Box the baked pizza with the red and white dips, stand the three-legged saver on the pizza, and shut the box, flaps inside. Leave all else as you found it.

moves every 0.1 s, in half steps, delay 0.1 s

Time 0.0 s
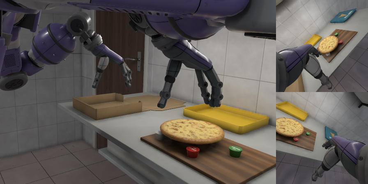C512 R526533386500600500594500534096t515488623i521606624m504606625r487607622e529488306 L478539464500600500406500466096t515512623i521394624m504394625r487393622e393532462

hold
R500510500e499532502 L500508500
R500528500499500502500e500588508 L500526500499500502500e494510507
R500546500e500628515 L500546500499500504500e488514515
R500550500e497634520 L498562501497500505500e489524511
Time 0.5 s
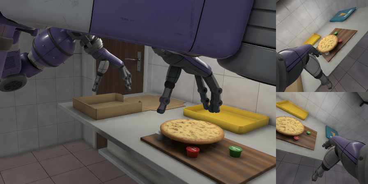C512 R526540386498600500594502534096t515488623i521606624m504606625r487607622e529504307 L478547463498600499406497466096t515512623i521394624m504394625r487393622e392534463

R500546500e492628523 L496576501496500507500e491536502
R500538500e491612525 L496574499497500510500e496542499
R500528500e501570519 L496556499498500508500e501538502
R500512500501500498500e511528513 L498530499e503528505
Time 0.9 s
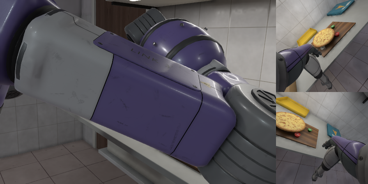C512 R526548386499600500594501534096t515488623i521606624m504606625r487607622e528528312 L477560463492600497406491466096t515512623i521394624m504394625r487393622e391542463

hold
hold
R500500500
hold
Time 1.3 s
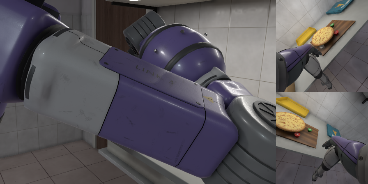C512 R526547386500600500594500534096t515488623i521606624m504606625r487607622e530528312 L477561463492600497406491466096t515512623i521394624m504394625r487393622e391543464

hold
B501501500
B502505501
B504510501
B506515501
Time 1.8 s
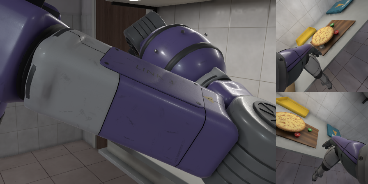C512 R526548387499600500594500534096t515488623i521606624m504606625r487607622e530528315 L477561464492600497406491466096t515512623i521394624m504394625r487393622e391543466

B508520502
B510523503
B512526503
B513530503
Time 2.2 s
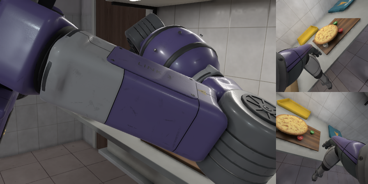C512 R527548397500600500594500535096t515488623i521606624m504606625r487607622e531528326 L477561475492600497407491465096t515512623i521394624m504394625r487393622e391543476

B514533504
B515535504
B515536504
B515537504
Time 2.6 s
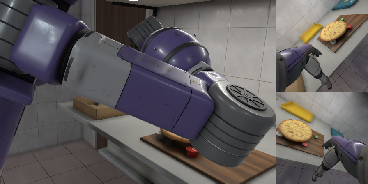C512 R527548415500600500593500536096t515488623i521606624m504606625r487607622e532528344 L476561491492600497407491464096t515512623i521394624m504394625r487393622e390543492

B515537504
B516537504
B515534504
B514533504
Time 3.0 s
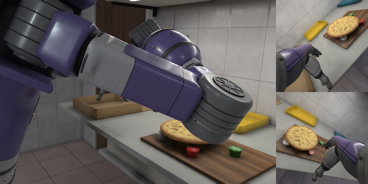C512 R527548434500600500593500537096t515488623i521606624m504606625r487607622e533528363 L475561510492600497407491463096t515512623i521394624m504394625r487393622e390543509

B513530503
B512528503
B510524503
B508520502
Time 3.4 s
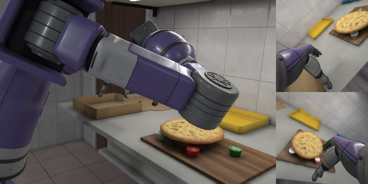C512 R527548449499600500593500538096t515488623i521606624m504606625r487607622e534528377 L475561524492600496408491462096t515512623i521394624m504394625r487393622e389543522

B507515501
B505510501
B503506501
hold
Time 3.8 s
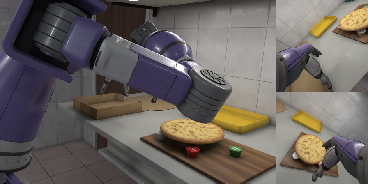C512 R527548456499600500592500538096t515488623i521606624m504606625r487607622e534528383 L475561531492600496408491462096t515512623i521394624m504394625r487393622e389543528

hold
hold
hold
hold
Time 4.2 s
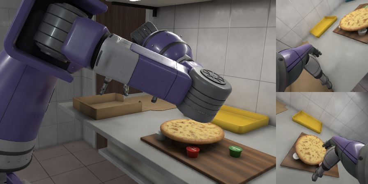C512 R527548456499600500592500538096t515488623i521606624m504606625r487607622e534528383 L474561531492600497408491462096t515512623i521394624m504394625r487393622e389543528

R509502498501508502500t500502501i500498501m500498500r500498500e503490495 L514500495496492501500t500498501i500502501m500502500r500502500
R518504496504518507500t500507501i500493501m500492500r500492500e507480489 L530498489493482502500t500493501i500507501m500508500r500508500
R524506494505526512500t500511501i500489501m500488500r500488500e508478486 L542498484491474504500t500489501i500511501m500512500r500512500
R529508493507530514500t500513500i500487500m500488500r500488500e506480485 L548498482487468503500t500487500i500513500m500512500r500512500
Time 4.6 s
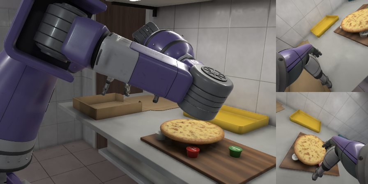C512 R530548455496600502595503530092t515493624i521600626m504601625r488601622e535525381 L479561529491599492412488454092t515507624i521400626m504399625r488399622e396541533

R531508492507532512500t500512500i500489500m500488500r500488500e505482483 L551498481487466503500t500488500i500511500m500512500r500512500
R531508492507534512500t500512500i500489500m500488500r500488500e504480485 L553498479487466503500t500488500i500511500m500512500r500512500e575490530
R529508493508534515500t500513500i500488500m500488500r500488500e504480485 L551498481487468503500t500487500i500512500m500512500r500512500e572490524
R529508491508534515500t500506500i500496500m500495500r500495500e504480485 L550498482487466503500t500494500i500504500m500505500r500505500e574498516
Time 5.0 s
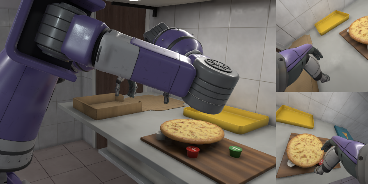C512 R536550454487599510599512506060t515509624i521584626m504585625r488584622e536521377 L490560525492598480426481435060t515491624i521416626m504416625r488415622e411539540

R531510492507534512500t500504500i500495500m500495500r500495500e504480486 L551498481487466503500t500496500i500505500m500505500r500505500e577504508
R531508492507532512500t500499500i500499500m500499500e504480486 L551498479487466503500t500499500i500502500m500501500e576506502
R529508491507532512500t500507499i500494499m500497499e504480486 L551498479487466503500t500490499i500507499m500503499e573504497
R529508491507532514500t500501500i500499500m500498500e503480488 L551498481487468503500t499500500i500501500m500501500e570502494
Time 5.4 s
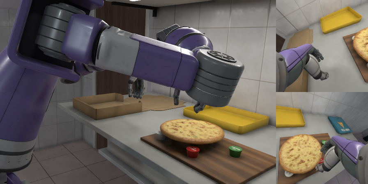C512 R542552453481596520596523482049t515514624i521578625m504579625r488578622e537516375 L501560520496595469446472421049t515485624i521422625m504421625r488422622e428540541

R529508491508534515500t500506500i500496500m500498500e503480488 L551498479487466503500t500491499i500505500m500504500e569500492
R529508491507534512500t500499500i500501500e501484490 L551500479487466503500t500503500i500498500m500501500e565498490
R529508493507532512500t500499500i500501500e500494494 L549498480487466503500i500498500e561494488
R529510493508532515500e498502493 L549498480487466503500m500499500e559488489
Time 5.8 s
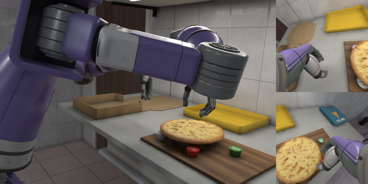C512 R548553451477593530585534460043t515518624i521576625m504577625r488578622e537513372 L512560515503591460468462413041t515480624i521425625m504424625r488422622e442540539

R529510491508534515500 L549500478486466505500e556484492
R529508491507534512500 L549500478487468503500e553484489
R529508491507532512500 L551498481489468503500e549486486
R527510491507532512500 L551498481487466503500e550486482
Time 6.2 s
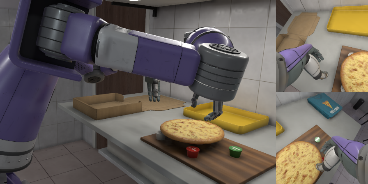C512 R555555450477588541569545443045t515517624i521577625m504577625r488578622e537515371 L524559510511587452492453412046t515483624i521423625m504423625r488422622e454536536

R527510491507534514500 L549498478487466503500e548488482
R529510493507534514500 L547498478487468503500e546488481
R527508493507534512500 L549498478487466503500e544484481
R525508492507530512500 L547500479489468503500e540480484
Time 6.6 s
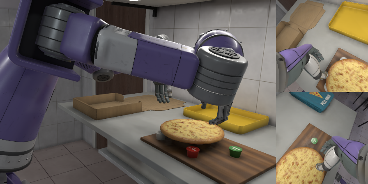C512 R561557449480583552547555431045t515517624i521577625m504577625r488578622e536517371 L535559505521583448515445418046t515484624i521423625m504423625r488422622e465533532

R522508494506524510500 L538500483491474502500e530484487
R516506496504518507500 L526500488493482502500e522490489
R506502500 L514498495496490501500e510494494
R502500501500504500500
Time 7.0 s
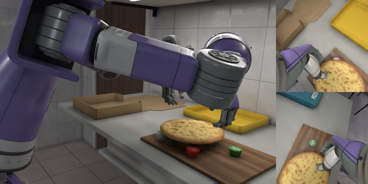C512 R565558448483580558531560426045t515517624i521577625m504577625r488578622e536517371 L543558502529580447530440426046t515484624i521423625m504423625r488422622e470530529

L500500500
R500500500500500500500
R500504500 L500504500
R499524502 L499524502e492500506
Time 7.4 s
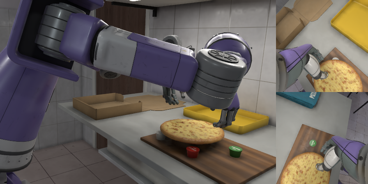C512 R565558448484580558531560426045t515517624i521577625m504577625r488578622e536518371 L543558502530580447531440426046t515484624i521423625m504423625r488422622e470531529

R499546502 L499546504e487502511
R499560504 L501560504e484512506
R501564502 L501564502e486520498
R501560502 L499560502
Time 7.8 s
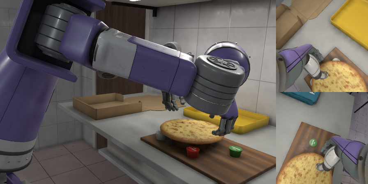C512 R565569448483580558531560426045t515517624i521577625m504577625r488578622e535523372 L543569503529580447531440426046t515484624i521423625m504423625r488422622e467533530

R499554502 L500552500
R495538509498500499500 L503540490502500501500
R491524516496500499500 L507526481504500501500
R490512522495500497500 L510512478506500502500
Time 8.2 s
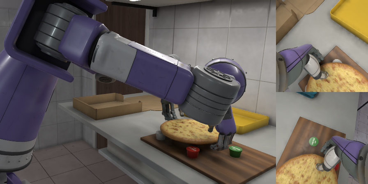C512 R565579450483580557531559426045t515517624i521577625m504577625r488578622e534527374 L543579501529580448531441426046t515484624i521423625m504423625r488422622e467536528

R489506526493500496500 L511504474508500502500
R491500527495500497500 L511500474508500502500
R491500525494500498500 L510500478
R494500515 L506500487502500501500
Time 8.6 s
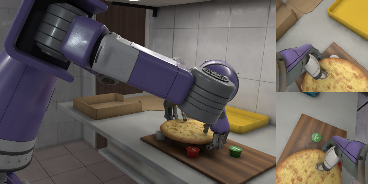C512 R563580455485583554532555423045t515517624i521577625m504577625r488578622e534527380 L546580496528583452532445423046t515484624i521423625m504423625r488422622e471537524

L502500494502500501500
hold
hold
R499492502493500496500t500502500i500497500m500497500r500497500 L501492498507500504500t500497500i500503500m500502500r500503500
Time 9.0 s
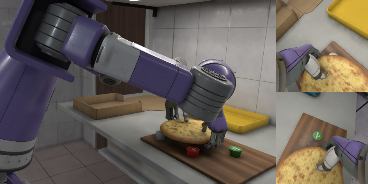C512 R562580456485584553532554422045t515517624i521577625m504577625r488578622e534527381 L546580495527584453532446422046t515484624i521423625m504423625r488422622e472537524

R499484504486500492500t500505500i500495500m500495500r500495500 L503484497515500506500t500495500i500505500m500505500r500505500
R498464506487500494500i500499500m500495500r500499500 L503464497513500506500i500501500r500501500
R497442503490500497500t500504500i500501500m500499500r500501500 L501442496509500505500t500496500i500499500m500501500r500499500e524460504
R497428503t500503500i500497500r500499499e512462509 L501428496t500497500i500503500r500501500e521440516
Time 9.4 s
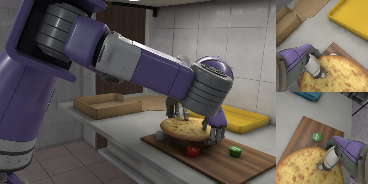C512 R562575456488588546534547418041t515519624i521578626m504574626r487577622e536523385 L546575495524588459534453418042t515481624i521423626m504426625r487423622e476532523

R499424502r500499499e513458506 L501424498t500498500r500501500e517432521
R499422502e514446502 L500422500e514430518
R498424501e514434502 L498424499e512430516
R499430502e510434501 L501430498e510434511
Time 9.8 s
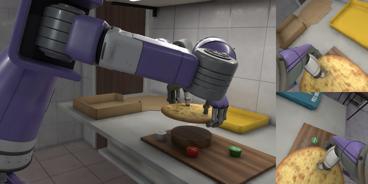C512 R562559457489589545534546418041t515520624i521578626m504575626r487577621e538512385 L546559495524589461534454418042t515480624i521422626m504425626r487422622e479517527

R499446502e508448502 L501446498e509446506
R500468500e504468501 L501468498e505468503
hold
hold
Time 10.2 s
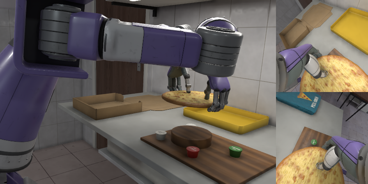C512 R562549457489589545534546418041t515520624i521578626m504575626r487577621e539505385 L546549495524589461534454418042t515480624i521422626m504425626r487422622e480510528

hold
R499498502 B500500502
B501501509
L500498500 B503503520
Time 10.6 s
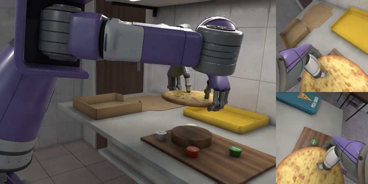C512 R562549458488589545535546418041t515520624i521578626m504575626r487577621e540505386 L546549496524589461535454418042t515480624i521422626m504425626r487422622e479510529

B504505530
B505507540
B506509549
B507510556
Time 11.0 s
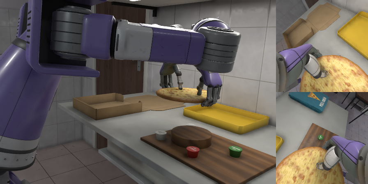C512 R557549481482589543546546424041t515520624i521578626m504575626r487577621e544505403 L535549516530589465546454424042t515480624i521422626m504425626r487422622e467510538

B508511563
B509512569
B509513573
B509513576
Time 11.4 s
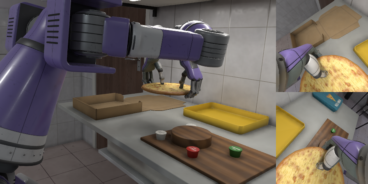C512 R545549509474589539559546434041t515520624i521578626m504575626r487577621e547505434 L518549540536589471559454434042t515480624i521422626m504425626r487422622e444510550

B509514579
B509514578
B509514579
B509513575
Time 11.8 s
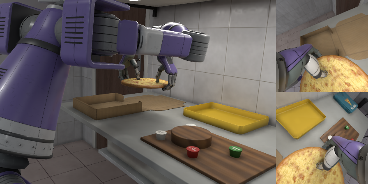C512 R522549542466589531573546450041t515520624i521578626m504575626r487577621e542505470 L488549566542589480573454450042t515480624i521422626m504425626r487422622e414510557

B509512570
B508511565
B507510561
R498500499501500498500 B507509552
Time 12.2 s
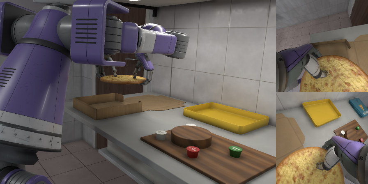C512 R494549567460589523583546468041t515520624i521578626m504575626r487577621e531505498 L455549582545589490583454468042t515480624i521422626m504425626r487422622e388510558

B506508543
B504506534
B503504525
B502502515
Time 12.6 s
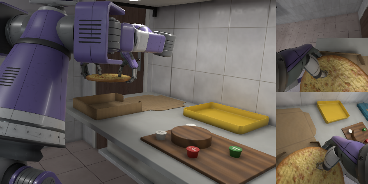C512 R481549575458589520585546475041t515520624i521578626m504575626r487577621e523505513 L442549587546589494585454475042t515480624i521422626m504425626r487422622e374510556

hold
hold
hold
hold
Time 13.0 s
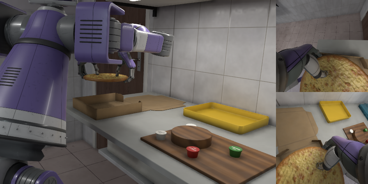C512 R481549576458589519586546476041t515520624i521578626m504575626r487577621e523505513 L441549587546589494586454476042t515480624i521422626m504425626r487422622e373510556

hold
R502524507500496500500 L502524501500496500500e500500500
R507548514500492500500 L506548502500492500500e500504500
R507562519498490499500 L508562502500490500500e506514500
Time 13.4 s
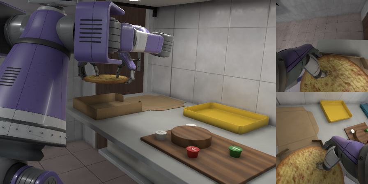C512 R481555577457588518586546478041t515520624i521578626m504575626r487577621e522507513 L441555587546589496586454478042t515480624i521422626m504425626r487422622e373510556

R507566520499490498500 L510566503500490500500
R505566518501490498500 L508566502499490502500
R502566515501490498500r500500501 L506566502501492502500
R502560509 L506558500502496501500
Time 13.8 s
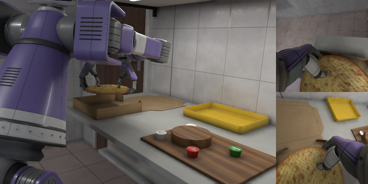C512 R483569581456589515588546484041t515520624i521578626m504575626r487578622e520513514 L442569588546589499588454485042t515480624i521422626m504425626r487422622e375517555

R499556504 L504556499500498500500
R498550501 L502550499
R496548501500498500500e492516500 L502548499
R496542501 L502540499
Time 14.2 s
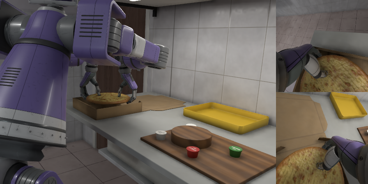C512 R483580582456589514588546485041t515520624i521578626m504575626r487578622e519518514 L443580588546589499588454486042t515480624i521422626m504424626r487422622e376522553

R496536501 L502536499
R496530499 L502530499
R498522499 L502522499
R498512499 L502512499
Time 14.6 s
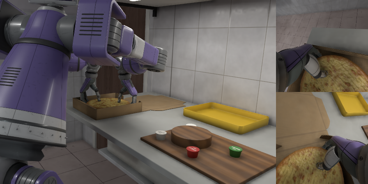C512 R483587582456589514588546486041t515520624i521578626m504575626r487578622e518521513 L443587588546589499588454486042t515480624i521422626m504424626r487422622e376525552

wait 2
R496498501t500501500r500499499 L502498499t500499500
R496496501t500493501i500503501m500506501r500506500 L504496499500500500500t500507501i500496501m500494501r500494501
R496494501502500501500t500479501i500514501m500520501r500517501 L504494499t500522501i500486501m500482501r500486501
R496494499501500502500t500473499i500522499m500529499r500520501 L502494499501500498500t500529499i500477499m500475500r500476500
